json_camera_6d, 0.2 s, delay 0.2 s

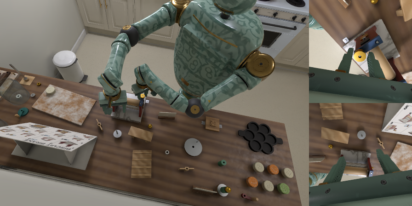R -184 35 790, -11 56 82, -98 9 -20, 72. L -70 -40 984, -8 48 87, -85 42 -31, 34. Base. Camera 1014, 8 -48 -87
{"right": {"position": [-0.184, 0.035, 0.790], "rotation": [0.189, 0.822, -0.537, -0.975, 0.094, -0.199], "gripper": 0.072}, "left": {"position": [-0.070, -0.040, 0.984], "rotation": [0.515, 0.770, -0.378, -0.854, 0.419, -0.310], "gripper": 0.034}, "base": [0.000, 0.000, 0.000]}

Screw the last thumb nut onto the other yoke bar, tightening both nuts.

{"right": {"position": [-0.185, 0.036, 0.790], "rotation": [0.189, 0.822, -0.537, -0.976, 0.094, -0.199], "gripper": 0.072}, "left": {"position": [-0.071, -0.041, 0.984], "rotation": [0.458, 0.795, -0.397, -0.885, 0.368, -0.285], "gripper": 0.039}, "base": [0.000, 0.000, 0.000]}
